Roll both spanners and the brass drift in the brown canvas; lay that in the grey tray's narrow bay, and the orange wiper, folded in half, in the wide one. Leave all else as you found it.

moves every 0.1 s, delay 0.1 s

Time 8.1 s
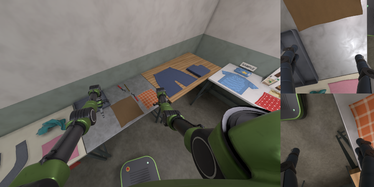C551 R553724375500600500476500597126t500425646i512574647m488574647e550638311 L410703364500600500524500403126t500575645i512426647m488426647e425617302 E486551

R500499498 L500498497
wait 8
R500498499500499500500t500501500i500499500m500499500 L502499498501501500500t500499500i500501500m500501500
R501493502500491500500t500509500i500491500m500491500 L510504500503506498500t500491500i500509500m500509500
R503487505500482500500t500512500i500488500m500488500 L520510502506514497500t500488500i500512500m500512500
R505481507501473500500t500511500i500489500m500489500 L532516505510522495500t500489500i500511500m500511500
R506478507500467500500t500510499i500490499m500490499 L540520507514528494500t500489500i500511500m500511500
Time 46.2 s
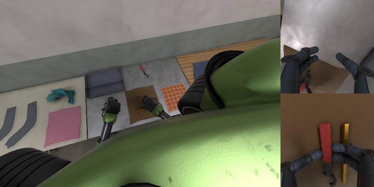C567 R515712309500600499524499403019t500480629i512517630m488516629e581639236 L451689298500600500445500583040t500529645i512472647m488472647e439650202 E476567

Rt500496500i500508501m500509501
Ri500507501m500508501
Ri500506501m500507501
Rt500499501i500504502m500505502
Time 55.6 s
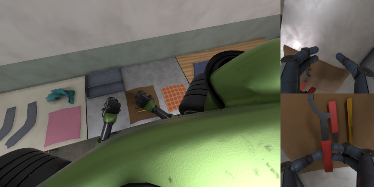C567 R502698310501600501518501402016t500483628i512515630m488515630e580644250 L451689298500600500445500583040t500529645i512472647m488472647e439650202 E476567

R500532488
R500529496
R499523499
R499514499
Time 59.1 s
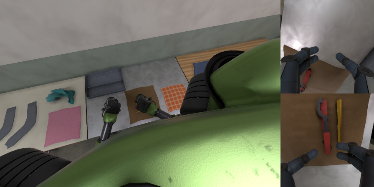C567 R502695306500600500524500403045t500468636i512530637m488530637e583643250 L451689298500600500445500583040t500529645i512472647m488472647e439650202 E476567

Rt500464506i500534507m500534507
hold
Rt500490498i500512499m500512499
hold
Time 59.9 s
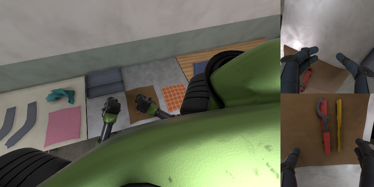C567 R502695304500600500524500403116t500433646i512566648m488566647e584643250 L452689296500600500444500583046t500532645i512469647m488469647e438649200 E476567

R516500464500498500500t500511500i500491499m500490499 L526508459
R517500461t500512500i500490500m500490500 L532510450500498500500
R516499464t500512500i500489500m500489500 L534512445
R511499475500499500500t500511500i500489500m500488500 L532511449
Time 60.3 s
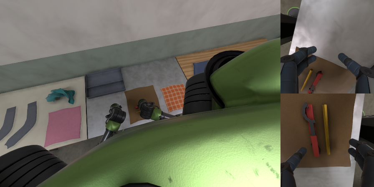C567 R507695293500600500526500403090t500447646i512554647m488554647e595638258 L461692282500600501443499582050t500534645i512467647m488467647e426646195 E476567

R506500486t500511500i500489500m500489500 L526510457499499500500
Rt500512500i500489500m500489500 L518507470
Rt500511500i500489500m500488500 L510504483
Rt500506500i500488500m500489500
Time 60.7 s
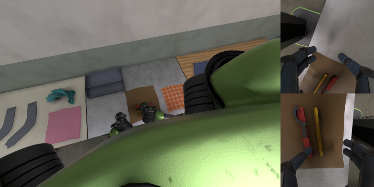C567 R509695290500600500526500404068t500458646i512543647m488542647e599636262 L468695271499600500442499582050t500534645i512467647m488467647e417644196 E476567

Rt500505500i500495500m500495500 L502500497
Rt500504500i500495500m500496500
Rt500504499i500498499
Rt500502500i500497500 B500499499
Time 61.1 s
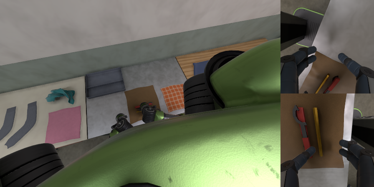C567 R509695290500600500526500404054t500465646i512535647m488535647e598636262 L468695270500600500442500582050t500534645i512467647m488467647e415644197 E476567

B498494489
Ri500499500 B496485472
B493475454
R505500500 B491470445
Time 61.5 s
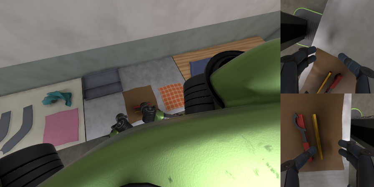C567 R510695290501600500526500404051t500466646i512533647m488533647e599636264 L469695270500600500442500582050t500534645i512467647m488467647e417644196 E476567

B491470445
B493476455
B496485473
hold
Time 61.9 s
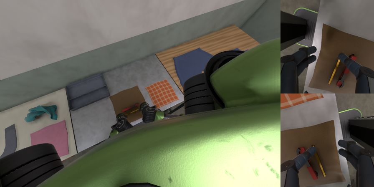C567 R507695289500600500526500404051t500466646i512533647m488533647e596636261 L467695270499600500442500582050t500534645i512467647m488467647e413644197 E476567

hold
hold
hold
hold
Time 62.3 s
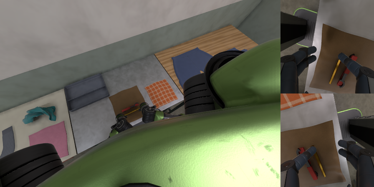C567 R509695290501600500526500404051t500466646i512533647m488533647e600636263 L469695270500600500442500582050t500534645i512467647m488467647e417644197 E476567

hold
hold
hold
hold
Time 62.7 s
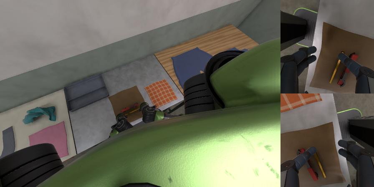C567 R509695289500600500526500404051t500466646i512533647m488533647e598636262 L468695270500600500442500582050t500534645i512467647m488467647e415644197 E476567

R498507500 L498507500
R498515500500501500500 L497515501500501500500
R498524500 L496524502
R497528500500502500500 L496529502500502500500
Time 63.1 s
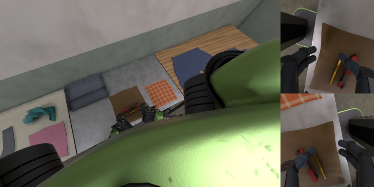C567 R509698290500600500526500403051t500466646i512533647m488533647e598636262 L468698270500600500443500582050t500534645i512467647m488467647e416644197 E476567

R498528499 L497528502
R498526499 L498526501
R499522499 L499522500
R499519500 L499519500
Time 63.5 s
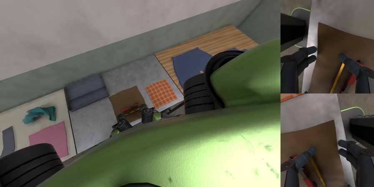C567 R508707289501600500524500403051t500466646i512533647m488533647e597638263 L467707271499600499444500583050t500534645i512467647m488467647e416644196 E476567

R500513500 L500512499
L500506500
hold
hold
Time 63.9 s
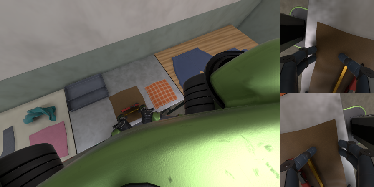C567 R507710290500600501524501403050t500466645i512533646m488533647e596638263 L467710271500600500444500583050t500535645i512468646m488468646e416644196 E476567

Rt500504500i500496500m500496500 Lt500496500i500504500m500504500
Rt500505500i500495500m500495500 Lt500495500i500505500m500505500
hold
Rt500505500i500495500 Lt500495500i500505500m500505500
Rt500505500i500495500m500495500 L499504499500500500500t500495500i500505500m500505500
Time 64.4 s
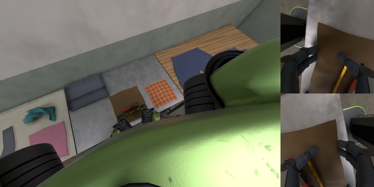C567 R507710290500600500524500403046t500468645i512530646m488531646e596638263 L467710271500600500444500583046t500533645i512470646m488470646e416644196 E476567

hold
Rt500505500i500495500m500495500 L499504499t500495500i500505500m500505500
Rt500505500i500496500 Lt500495500i500505500m500505500
Rt500505500i500496500m500495500
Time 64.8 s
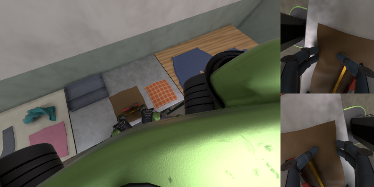C567 R507710290500600500524500403039t500471646i512525646m488528646e596638263 L467710271500600500444500583039t500530645i512473646m488474646e416644196 E476567

Rt500505500i500496500 Lt500495500i500505500m500504500
Rt500505500i500496500m500496500 Lt500495500i500504500m500504500
R502504499t500505500i500496500m500496500 Lt500495500i500504500m500504500
Rt500506499i500496500m500496500 Lt500499500i500504500m500504500
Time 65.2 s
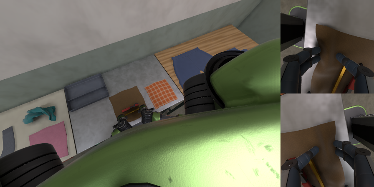C567 R507710290500600501524501403033t500473646i512521646m488524646e596638263 L467710271500600501444499583033t500528646i512478646m488478646e416644196 E476567

Ri500496500m500496500 Li500504500m500504500
Ri500496500m500496500 Li500504500m500504500
Rt500505500i500496500m500496500 Li500504500m500504500
Ri500496501m500496501 Lt500499500i500504500m500504500
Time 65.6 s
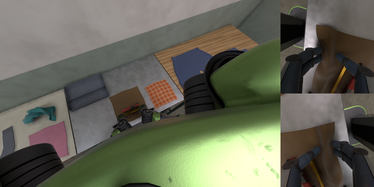C567 R507710290500600501524501403026t500476645i512517646m488520646e596638263 L467710271500600501444499583030t500529646i512482646m488482646e416644196 E476567

Ri500496501m500496501 Lt500499500i500504500m500504500
Rt500504500i500496500m500496500 Li500504500m500504500
Rt500505500i500495500m500495500 Li500504500m500504500
Rt500505500i500495500m500495500 Li500504500m500504500
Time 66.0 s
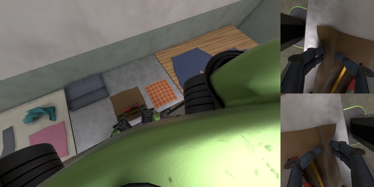C567 R507710290500600500525500403020t500479645i512514647m488517647e596638263 L467710271500600501444499583027t500529645i512485646m488486646e416644196 E476567

Ri500495500m500495500 Lt500499500i500504500m500504500
Rt500505500i500495500m500495500 Li500504500m500504500
Rt500505500i500495500m500495500 Li500504500m500504500
Rt500505500i500495500m500495500 Li500504500m500504500
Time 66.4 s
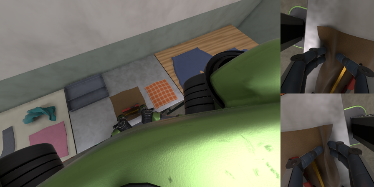C567 R507710290500600501524501403011t500482646i512508647m488511647e596638263 L467710271500600501444499583022t500529645i512490646m488491646e416644196 E476567

Rt500505500i500495500m500495500 Lt500500501i500504500m500504500
Rt500506500i500495500m500495500 Li500504500m500504500
Ri500496500m500495500 Li500504500m500504500
Rt500506500i500497500m500495500 Li500504500m500504500
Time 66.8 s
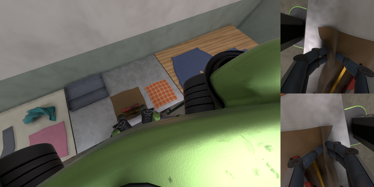C567 R507710290500600501524501403003t500485646i512503647m488506647e596638263 L467710271500600501444499583017t500529645i512494646m488495646e416644196 E476567

Rt500506500m500495500 Li500504500m500504500
Rt500507499 Li500504500
Rt500503499m500498499 Lt500495499i500502499m500502499
Rt500512495i500491496m500491496 Lt500486496i500508496m500508496
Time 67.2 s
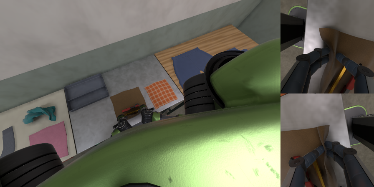C567 R507709290500600501524501403000t500486647i512502648m488503648e596638263 L467710271499600501444499583013t500529646i512498646m488499646e416644196 E476567

Rt500520490i500485492m500485492 Lt500477492i500513492m500514492
R502504498t500525487i500481490m500481490 Lt500477492i500513493m500514493
R502499499i500482490 L500497499i500511494m500511494
R502494499 L500491499
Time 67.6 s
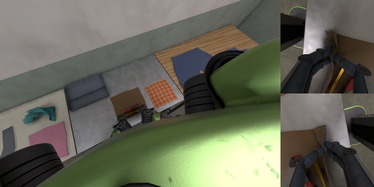C567 R507710290500600501524501403000t500487645i512501647m488502647e596638263 L467710271500600500444499583000t500519643i512503643m488504643e416644196 E476567

R502489499 L500487499i500511495
R501487499 L500486499m500511494
R501490500 L499490499
Lt500484494
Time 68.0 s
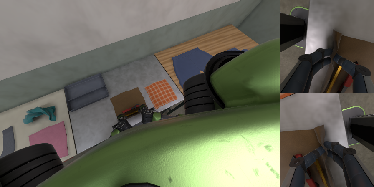C567 R508707289500600500525500403000t500488645i512501647m488501647e596638263 L467707271500600500444500583000t500518643i512504644m488504643e416643196 E476567

hold
R500499500 Li500511494m500512494
hold
hold
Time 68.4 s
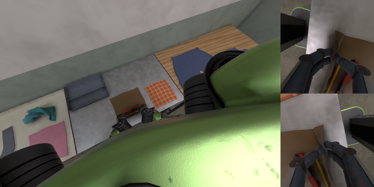C567 R508706290500600500525500403000t500488645i512501647m488502647e596638263 L467706271500600500444500583000t500518643i512504644m488504644e416643196 E476567

R500499501 L499499501
R498495506498500499500 L497495506498500499500
R495490512496500498500 L494489513496500498500
R491485520493500497500 L490485522494500497500
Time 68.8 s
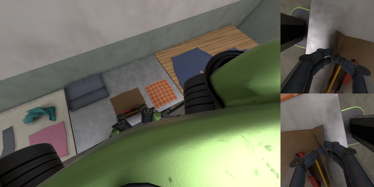C567 R507705290501600500525499403000t500488645i512501647m488501647e596638262 L467705271500600499444501583000t500518643i512504644m488505644e417644195 E476567

R488483527491500496500 L487483528491500496500
R485486534489500495500 L484486534489500495500
R483491538487500494500 L482491537487500494500
R484499538487500494500 L482499537487500494500
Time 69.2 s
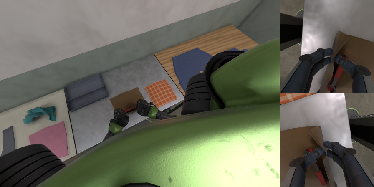C567 R504701297505599490524489404000t500488645i512501647m488501646e585643252 L463701279505599490444511582000t500518643i512504644m488505644e428647196 E476567

R485504535488500495500 L484504534488500495500
R488508529491500496500 L486508529491500496500
R491508522494500497500 L489509522494500498500
R495506513 L493507513i500512494
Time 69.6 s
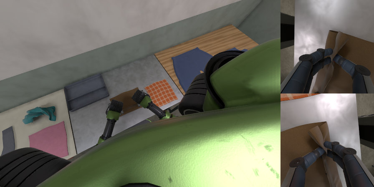C567 R499701309511596475523473407000t500488645i512501647m488501647e563650254 L458701291512596475446527580000t500518643i512504644m488504644e441651208 E476567

hold
Lt500484494
hold
R501500499 Lt500483493
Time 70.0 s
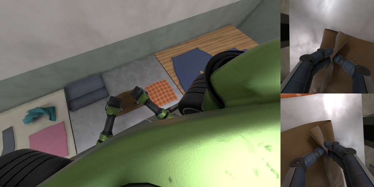C567 R498703312512596473523471407000t500488645i512501647m488501647e561650256 L457703294512596473446529579000t500518643i512505644m488504644e442652210 E476567

hold
Rt500520490i500486492m500486492 Lt500485495i500508495m500509495
Rt500507496i500501497m500501497 Lt500494499i500494500m500494500
Rt500492500i500515500m500516500 Lt500504502i500480502m500480502
Rt500486501i500521500m500518500 Lt500508502i500475502m500475502
Rt500483502i500522501m500522501 Lt500511503i500476502m500475502
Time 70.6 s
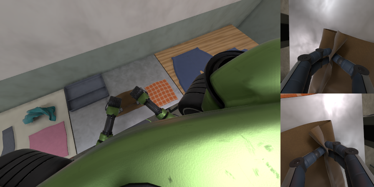C567 R498703312512596473523471407004t500487644i512507646m488508646e561650256 L456703294512596473446529579006t500518644i512495645m488495645e442652210 E476567

Rt500490501i500515501m500514501 Lt500506501m500485501
Rt500497500i500507500m500507500
Li500498500m500498500
R498499502 L499498503
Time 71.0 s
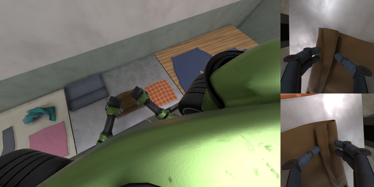C567 R498703312512596473523471407034t500474646i512525647m488525647e561650256 L457703293512596474446529579033t500526646i512476647m488476647e442652210 E476567

R496497508501500500500 L496496508501500500500
R493495515503500501500 L494494515503500501500
R491493520504500502500 L491493520504500502500
R488490525507500503500 L489491525507500503500
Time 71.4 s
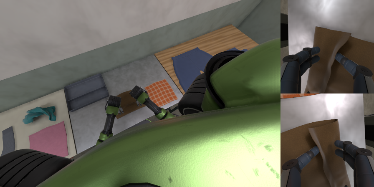C567 R496702315512596475523473407034t500474646i512525646m488525646e559651257 L455702297511596475446527580033t500526646i512476647m488475647e443652213 E476567

R486488531510500505500 L486488531510500505500
R483487537512500505500 L483488536512500505500
R481490542512500506500 L481490542512500505500
R480494544511500505500 L480494544511500505500
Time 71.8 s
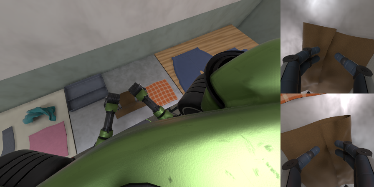C567 R491698326507599485524484404034t500474646i512525646m488525646e554652260 L450698307507599485445516582033t500526646i512476647m488475647e444652217 E476567

R480497545511500505500 L480497545510500505500
R482498541509500504500 L481498541509500505500
R485499534508500503500 L484498535508500504500
R489499524506500502500 L489499524
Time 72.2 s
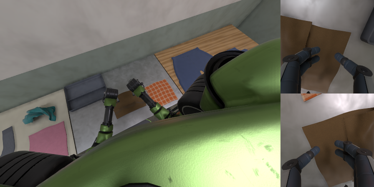C567 R486697339502600495525495403034t500474646i512525646m488525646e550652264 L445698320502600495444506583033t500526646i512476647m488475647e445653224 E476567

R494499513 L494499512
L498499505502500501500
hold
hold
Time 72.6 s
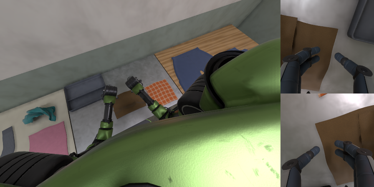C567 R483697345501600500525500403034t500474646i512525646m488525646e547653267 L442697327500600499444501583033t500526646i512476647m488475647e445653227 E476567

hold
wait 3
L501499500
hold
hold
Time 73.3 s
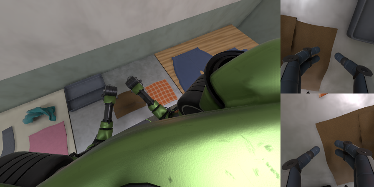C567 R483697345501600500525500403034t500474646i512525646m488525646e547653267 L442697327500600500444500583033t500526646i512476647m488475647e445653227 E476567

hold
R501505497t500496500i500504500m500504500 L501506496t500504500i500496500m500496500
R502512494t500493500i500507500m500507500 L503512493t500507500i500492500m500493500
R503519492 L504519491t500507500m500493500
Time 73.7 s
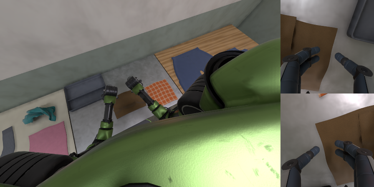C567 R483698345501600500525500403037t500473646i512526646m488526646e547653267 L442698327500600500444500583036t500527646i512474647m488474647e445653227 E476567

R503523492 L504522491i500495500
R503523494 L503523493
R502522496 L502522495
R501519498 L501520498
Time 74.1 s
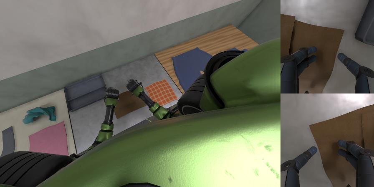C567 R484706343501600500525500403048t500467646i512532646m488532646e549652265 L443706324500600500444500583048t500533646i512468647m488468647e445653224 E476567

R501517498 L500517499
R500512499 L500511499
hold
hold
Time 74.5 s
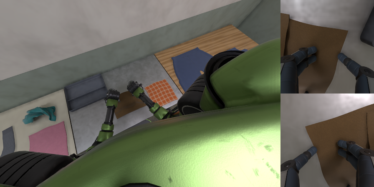C567 R484710343500600500525500403048t500467646i512531646m488531646e549653266 L443710325500600500444500583048t500533646i512468646m488468646e445653225 E476567

Rm500501501
Ri500501501
hold
Rt500505500i500496501m500496501 Lt500495500i500504501m500504501
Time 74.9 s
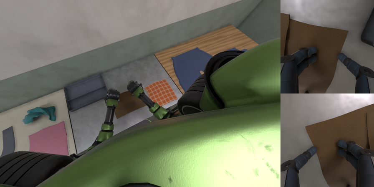C567 R484710343500600500525500403048t500467645i512532646m488532646e549653266 L443710325500600500444500583048t500533645i512469646m488468646e445653225 E476567

hold
Rt500505500
Rt500505500i500495500m500495500 Lt500495500i500505500m500505500
Rt500505500i500495500 Lt500495500i500505500m500505500
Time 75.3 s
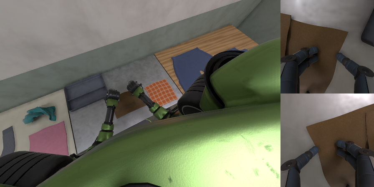C567 R483710343500600500525500403040t500472645i512528646m488528646e549653266 L443710325500600500444500583039t500528646i512472647m488472646e445653225 E476567

Rt500505500m500496500 Lt500495500i500505500m500505500
Rt500505500i500496500m500496500 Lt500495500i500505500m500504500
Rt500505500i500496500m500496500 Lt500495500i500505500m500504500
R501504499500500500500t500505500i500496501m500496501 Lt500495500m500504500
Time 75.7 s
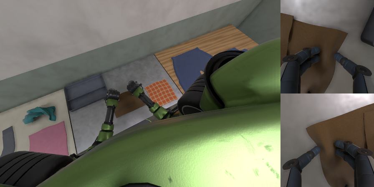C567 R483710343500600500525500403031t500477645i512525646m488524646e549653266 L443710325500600500444500583030t500523646i512476646m488476646e445653225 E476567

Rt500505500i500496501m500496501 L499504499500500500500t500495500i500504500m500504500
Rt500505500i500496501m500496501 Lt500495500i500504500m500504500
Rt500505500i500495500m500496500 Lt500495500i500504501m500504501
Rt500505500i500495500m500495500 Lt500495500i500504501
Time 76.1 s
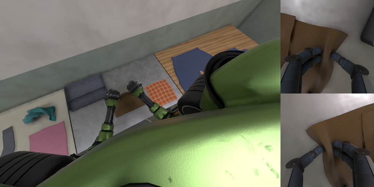C567 R483710343500600500525500403021t500482645i512520646m488520646e549653266 L443710325500600500444500583021t500518645i512480646m488480646e445653225 E476567

Rt500505500i500495500m500495500 Lt500495500i500504500m500504500
Rt500505500 Lt500495500i500505500m500505500
Rt500505500i500496500m500496500 Lt500495500i500505500
Rt500505500i500496500m500496500 Lt500495500m500504500
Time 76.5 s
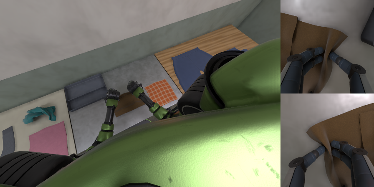C567 R483710343500600500525500403013t500487645i512517646m488517646e549653266 L443710325500600500444500583013t500513645i512484646m488483646e445653225 E476567

Rt500505500i500496500m500496500 Lt500495500i500504500m500504500
Rt500505500i500496500m500496500 Lt500495500i500504500m500504500
Rt500505500i500496500m500496500 Lt500495500i500504500m500504500
Rt500505500m500496500 Lt500495500i500504500m500504500
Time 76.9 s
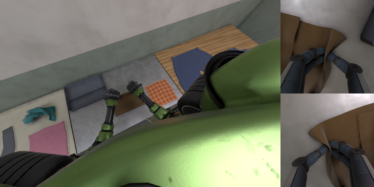C567 R483710343500600500525500403003t500493645i512513646m488512646e549653266 L443710325500600500444500583002t500507645i512488646m488488646e445653225 E476567

Rt500505500i500496500 Lt500495500i500504500m500504500
Rt500505500m500496500 Lt500495500i500504500m500504500
Ri500496500m500495500 Li500505500m500505500
Rt500501499i500495500 Lt500499500i500501500
